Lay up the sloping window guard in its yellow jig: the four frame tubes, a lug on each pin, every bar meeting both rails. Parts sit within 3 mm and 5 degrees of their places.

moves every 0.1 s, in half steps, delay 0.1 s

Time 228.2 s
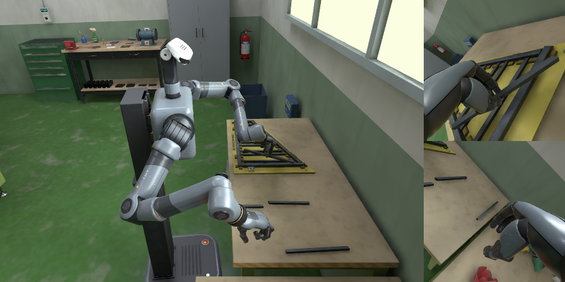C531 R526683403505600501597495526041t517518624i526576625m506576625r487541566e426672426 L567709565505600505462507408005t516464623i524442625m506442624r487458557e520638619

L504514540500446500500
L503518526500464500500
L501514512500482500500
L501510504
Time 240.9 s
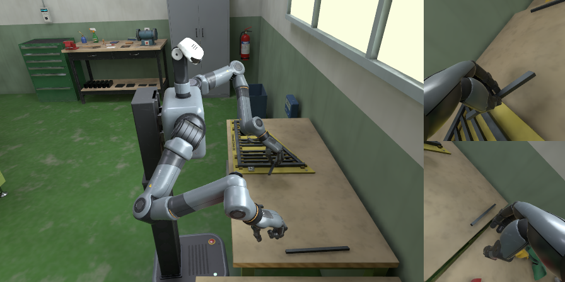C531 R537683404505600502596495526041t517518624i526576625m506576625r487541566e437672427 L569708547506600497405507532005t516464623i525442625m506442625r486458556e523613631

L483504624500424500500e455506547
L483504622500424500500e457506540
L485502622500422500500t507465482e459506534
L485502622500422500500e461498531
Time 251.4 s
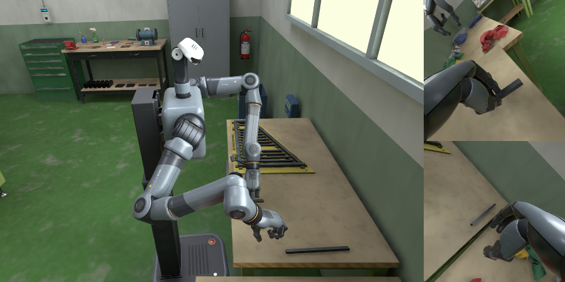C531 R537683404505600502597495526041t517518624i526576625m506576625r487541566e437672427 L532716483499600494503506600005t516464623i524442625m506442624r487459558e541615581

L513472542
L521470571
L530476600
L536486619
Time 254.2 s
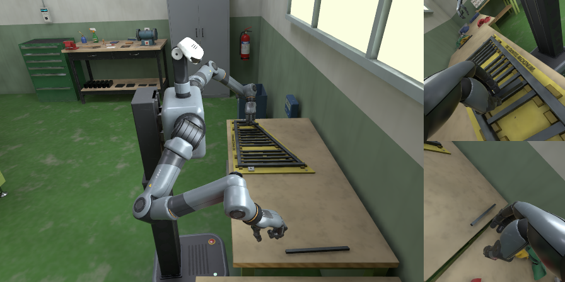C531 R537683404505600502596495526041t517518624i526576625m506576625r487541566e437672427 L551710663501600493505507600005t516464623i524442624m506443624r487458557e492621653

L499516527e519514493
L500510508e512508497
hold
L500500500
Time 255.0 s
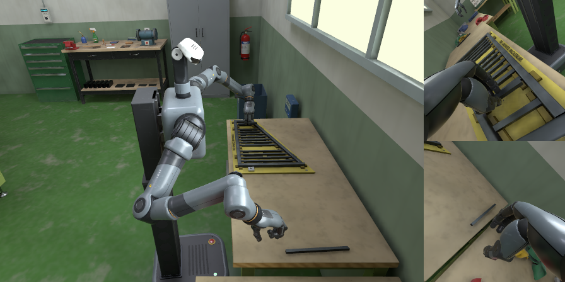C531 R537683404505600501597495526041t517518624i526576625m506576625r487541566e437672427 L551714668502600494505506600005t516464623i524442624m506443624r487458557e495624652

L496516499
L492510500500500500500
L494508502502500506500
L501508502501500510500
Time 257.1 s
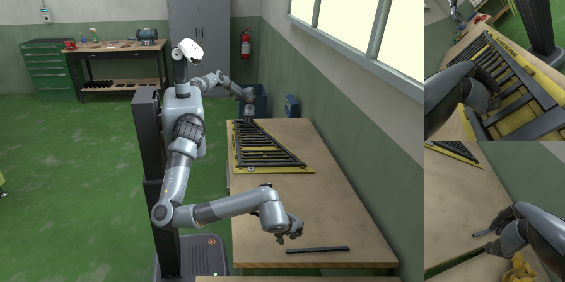C531 R560697412503600505565494576024t517526624i525567625m506566625r487541567e468668413 L550717670497600494505506600012t516468624i525439625m506439625r487458558e497627651

R615558536499416498500t500506499i500498499m500497499r500500498 L464432495500476500500r500501505
R604556535501424498500t500499500i500499500m500499500r500499500 L438424494500460500500t501500500r500501506
R577548527499442496500t500503499i500497500m500498499r500500499e635472533 L412418488499442498500r500501504
R548538516499462496500t500499500i500500501m500500501r500500501 L396418482499432498500r500500503
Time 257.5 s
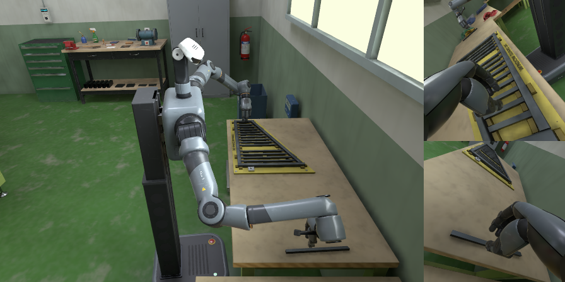C531 R584710420499600507510493599019t517529623i525565624m506564624r487540566e504663417 L541702668498600495482505598019t517471624i525435625m506436625r487460564e473610655

R522528506499482498500t500502500i500501500m500499500 L393422479499430498500r500500502
R507520502499494498500t500505499i500498499m500497499r500500498 L402432480499436498500e331466447
R502510499t500500501i500499500m500501500r500499500 L428448486499452498500
Rr500500501 L454464491499468498500
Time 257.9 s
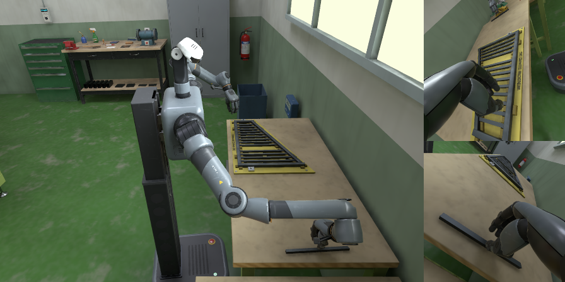C531 R588715421499600507497493600014t517532623i525564624m506562624r487540566e511662420 L519687664503600497438505578018t517471624i525435625m506436625r487460566e438601645

Rt500497501r500500501 L479482497498484501500
L494496502498494501500
hold
hold
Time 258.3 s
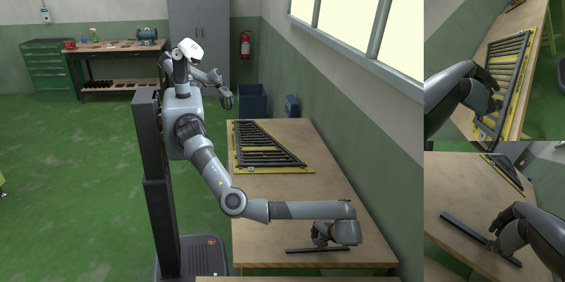C531 R589716421500600506498494600018t517529624i525564625m506565625r487540567e511662420 L516683663504600497430505571018t517471624i525435625m506436625r487460567e433600642

hold
hold
hold
R500510500 L500500500
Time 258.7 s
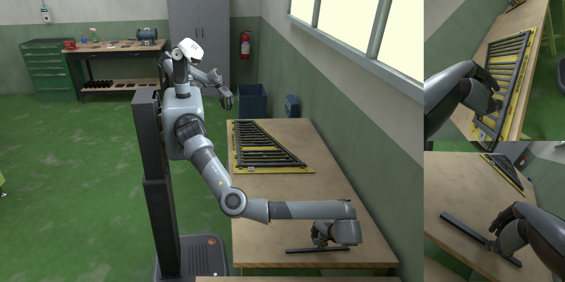C531 R589716421500600506498494600018t517529624i525564625m506565625r487540567e510662420 L515683663504600496430505571018t517471624i525435625m506436625r487460567e434600642

R500518500
R500524500
R500526500
R500526500
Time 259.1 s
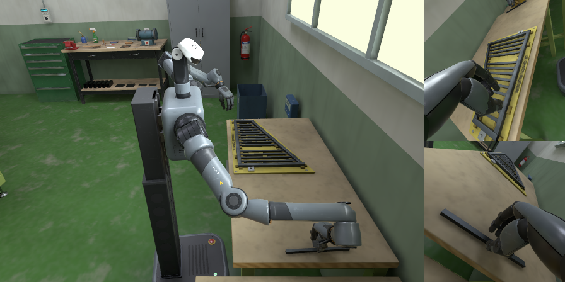C531 R589720421500600506498494600018t517529624i525564625m506565625r487540567e511663422 L515683663504600496430505571018t517471624i525435625m506436625r487460567e433600642

R500520500
R500512500
hold
hold
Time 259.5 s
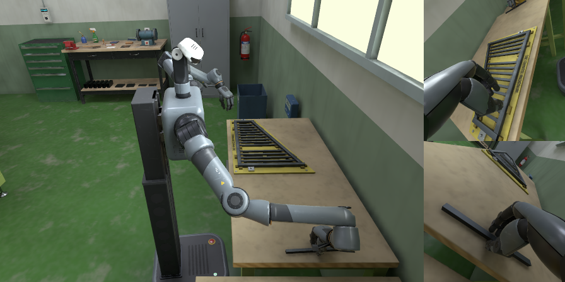C531 R589723421500600506498494600018t517530624i525564625m506565625r487540567e512664423 L515683664504600496430505571018t517471624i525435625m506436625r487460567e433600642

R500506500500500500500
Rt500503500i500497500m500497500
R500504500t500505500i499494500m500495500
Rt500505500m500495500
Rt500506500i500499500m500495500
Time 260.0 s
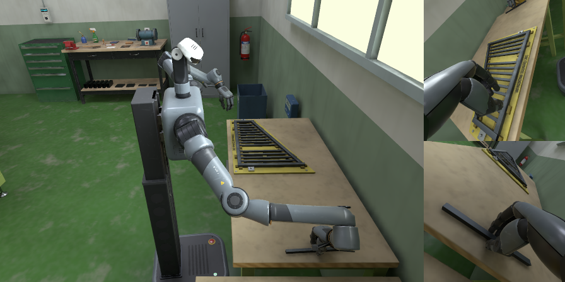C531 R589723421500600506498494600013t517532624i525561625m506561625r487540567e512664422 L515683664504600496430505571018t517471624i525435625m506436625r487460567e433600642

Rt500506500m500495500
Rt500502499i500497499m500499499
R499504502t501516494i499490497m500493496r500500499
Rt503529487i499484494m500486492r500500497
R500502500t505538481i498481492m500482491
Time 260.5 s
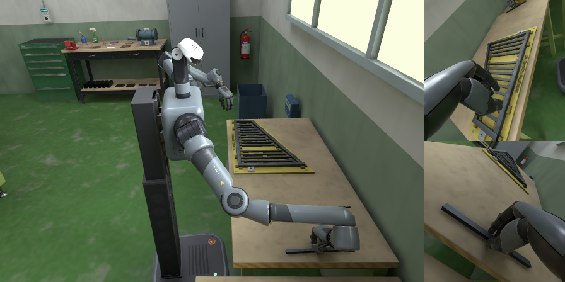C531 R589723421500600506498494600007t517535624i524558625m506558624r487540566e512664422 L515683663504600496430505571018t517471624i525435625m506436625r487460567e433600642

R500498500t506536481m500483491r500500497
R501490502i498481492r500500497
R501478502r500500497
R500466500i498480491m500482490r500500497
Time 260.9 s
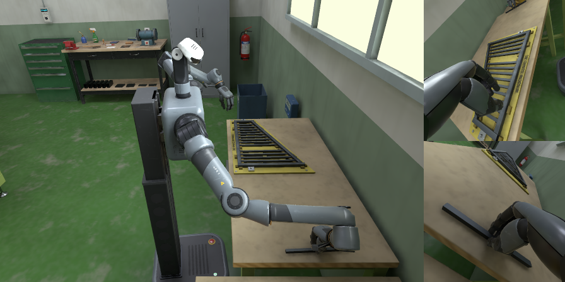C531 R589723421500600506498494600005t517536623i525558625m506558624r487540562e512664422 L515683663504600496430505571018t517471624i525435625m506436625r487460567e433600642

R498462499
R498466499r500501497
R500480500
hold
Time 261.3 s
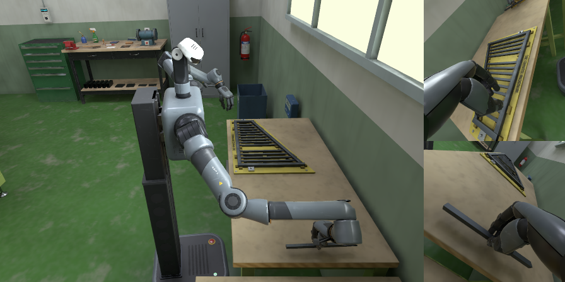C531 R589715421500600506498494600005t517536623i525558625m506558624r487541558e510662420 L515683663504600496430505571018t517471624i525435625m506436625r487460567e433600642

Rr500501499
hold
R499496502
R498488507
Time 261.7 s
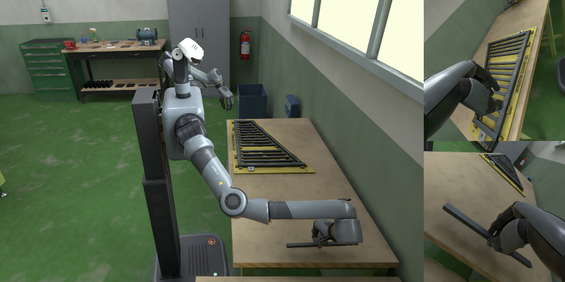C531 R589715421500600506498494600005t517536623i525558625m506558624r487542557e510662420 L515683663504600496430505571018t517471624i525435625m506436625r487460567e433600642

R496482516
R494474541
R489472569
R486476597500502500500e465518495
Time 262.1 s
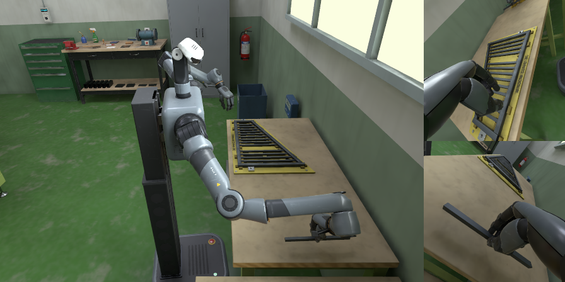C531 R588710430500600506498494600005t517536623i525558625m506558624r487542557e506664419 L515683663504600496430505571018t517471624i525435625m506436625r487460567e433600642

R483486614
R481494625
R482498627
R483498624
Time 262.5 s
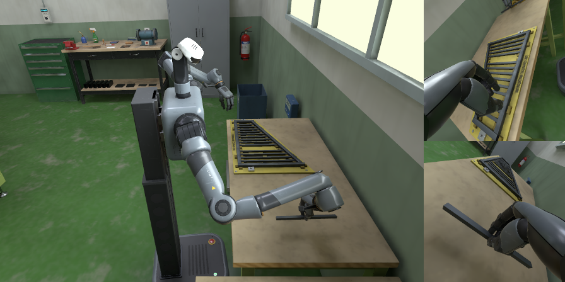C531 R584709456500600505499495600005t517536623i525558625m506558624r487542557e501670420 L515683663504600496430505571018t517471624i525435625m506436625r487460567e433600642

R482498627
R482498627
R482498627
R481498625
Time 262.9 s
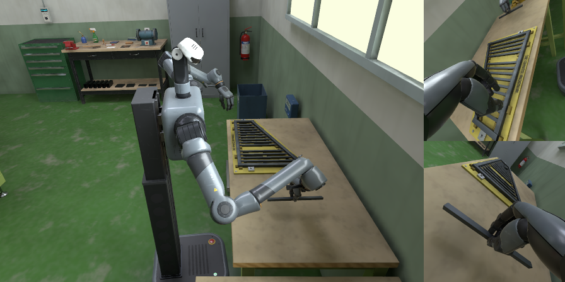C531 R580709484500600506499494600005t517536623i525558625m506558624r487542557e502675426 L515683663504600496430505571018t517471624i525435625m506436625r487460567e433600642

R481496625
R481496625501502498500
R481498625
R481498625
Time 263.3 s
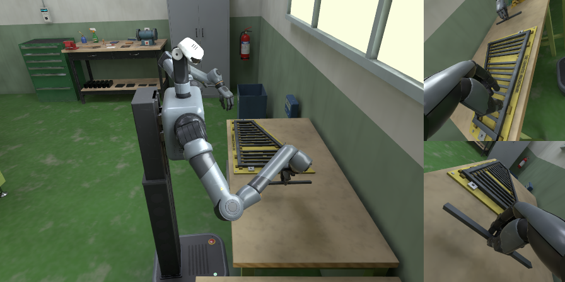C531 R576709511500600506500494600005t517536623i525558625m506558624r487542557e508680435 L515683663504600496430505571018t517471624i525435625m506436625r487460567e433600642

R482496627
R483498624
R482498627
R481498625
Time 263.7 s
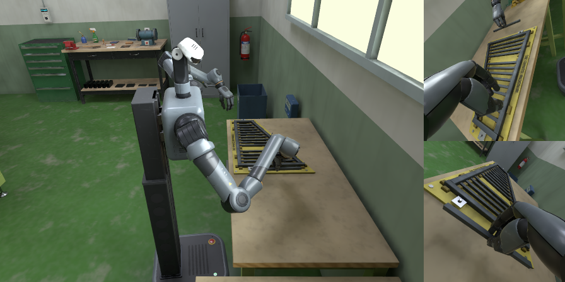C531 R572709539500600506499494600005t517536623i525558625m506558624r487542557e516683449 L515683663504600496430505571018t517471624i525435625m506436625r487460567e433600642

R481498625e526508584
R483498624502502499500
R484498626
R481498625e539478579
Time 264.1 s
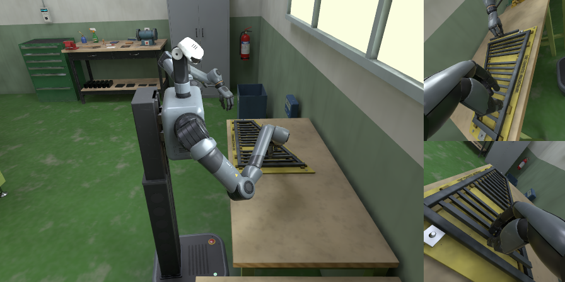C531 R568709566500600506500494600005t517536623i525558625m506558624r487542557e522683468 L515683664504600496430505571018t517471624i525435625m506436625r487460567e433600642

R481498625e556452564
R485502616e558440561
R488506603499502498500e535454569
R489510577
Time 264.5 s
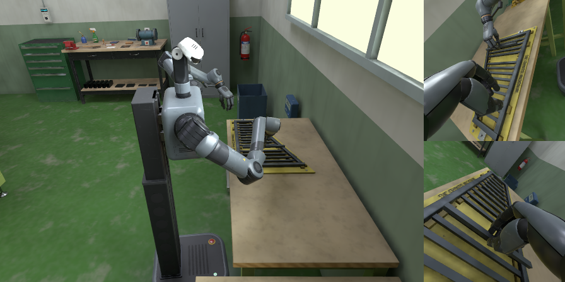C531 R565709589500600506500494600005t517536623i525559625m506558624r487542557e531674479 L515683664504600496430505571018t517471624i525435625m506436625r487460567e433600642

R492512550
R500510523
R502508506
Rt506534482i498479490r500501499
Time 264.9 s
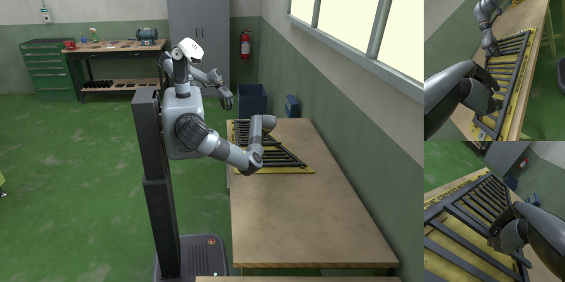C531 R563712599500600505501495600005t517536623i525559625m506558624r487542557e531671490 L515683664504600496430505571018t517471624i525435625m506436625r487460567e433600642

R501500498502500499500
hold
hold
hold
hold
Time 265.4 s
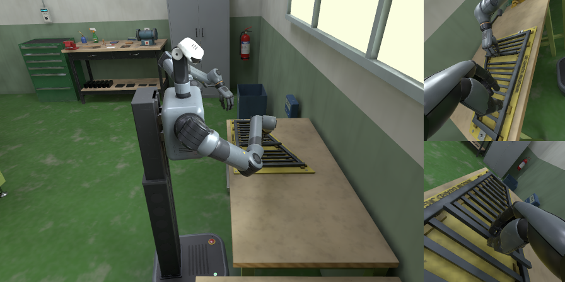C531 R563712599501600506501494600005t517536623i525558625m506558624r486543556e531672490 L515683664504600496430505571018t517471624i525435625m506436625r487460567e433600642

hold
R499498498
hold
R498498499
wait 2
R500510500499500498500
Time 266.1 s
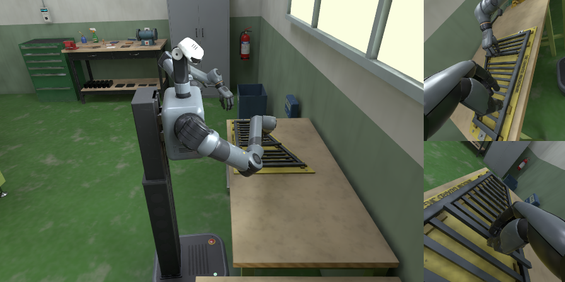C531 R563712599501600506501494600005t517536623i525558625m506558624r486543556e531672489 L515683664504600496430505571018t517471624i525435625m506436625r487460567e433600642

R499520502499500496500
R496518501
R492508500
R494506502501500502500
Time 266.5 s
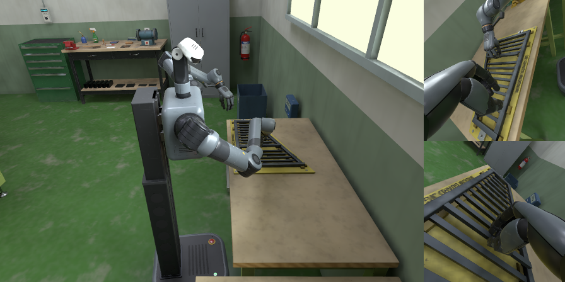C531 R562716599502600506500494600005t517536623i525558625m506558624r486543556e530673490 L515683664504600496430505571018t517471624i525435625m506436625r487460567e433600642

R499508502501500504500
R502508506501500504500
R500506508501500504500
R500506508
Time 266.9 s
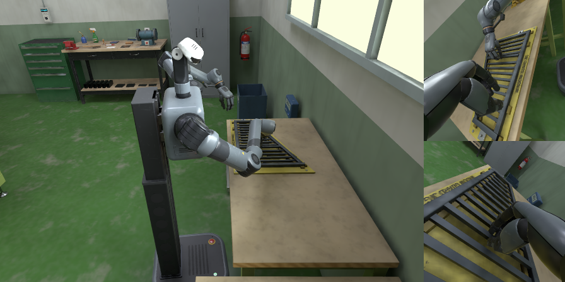C531 R562718600499600506501494600005t517536623i525558625m506558624r486543556e530673491 L515683664504600496430505571018t517471624i525435625m506436625r487460567e433600642

R501508504
R500508500
R500506500
R500504500
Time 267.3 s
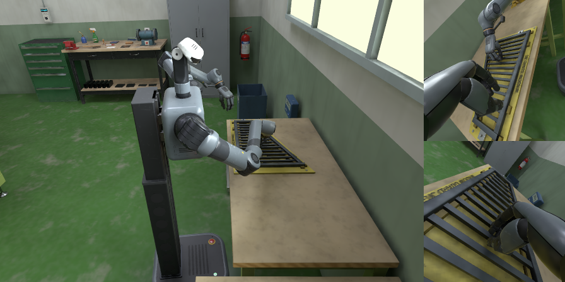C531 R563720601499600506501494600005t517536623i524558625m506558624r486543556e529673492 L515683664504600496430505571018t517471624i525435625m506436625r487460567e433600642

hold
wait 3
R499500498t505527488i499484493m500487493
Rt501509497i500494498m500495498
Rt500499500i500501500m500501500
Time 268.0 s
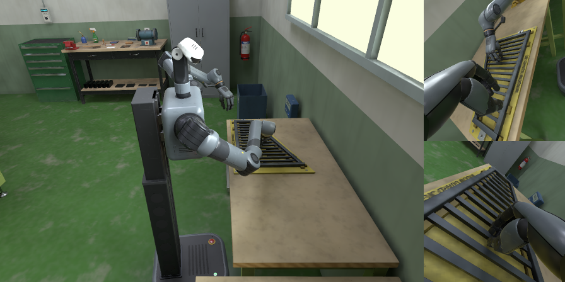C531 R562721601499600507501493600006t517536623i525558625m506558624r486543556e529673492 L515683664504600496430505571018t517471624i525435625m506436625r487460567e433600642

R499494498t500499500i500501500
R499484498t500499500i500502500m500502500
R499470498t500499500i500502500m500502500
R498452492t500495500i500504500m500505500r500499502
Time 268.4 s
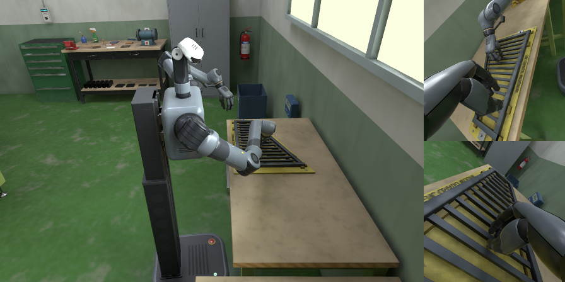C531 R562718601499600506501494600010t517534623i525560625m506560624r486543556e530672492 L515683664504600496430505571018t517471624i525435625m506436625r487460567e433600642

R495434481m500504500r500499505e520486474
R486420456t500497500r500499505e535474443
R479416435i500501500r500499505e537468422
R475420430r500499505e524476427
